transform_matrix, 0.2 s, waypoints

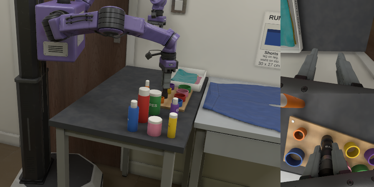R 544 -194 75, 0 0 -100, -20 98 0, 22. L 517 244 212, 0 0 -100, -88 47 0, 40. Base. Camera 368 -1539 517, 5 94 -34, 100 -2 7
right matrix: -0.979 -0.203 0.005 0.544 -0.203 0.979 0.004 -0.194 -0.005 0.003 -1.000 0.075; gripper: 0.022
left matrix: -0.469 -0.883 0.003 0.517 -0.883 0.469 -0.001 0.244 0.000 -0.003 -1.000 0.212; gripper: 0.040
base: 0.000 0.000 0.000

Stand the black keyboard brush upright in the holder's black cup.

right matrix: -0.978 -0.206 0.007 0.544 -0.206 0.978 0.000 -0.194 -0.007 -0.001 -1.000 0.067; gripper: 0.019
left matrix: -0.466 -0.885 0.019 0.518 -0.885 0.466 -0.002 0.244 -0.007 -0.017 -1.000 0.212
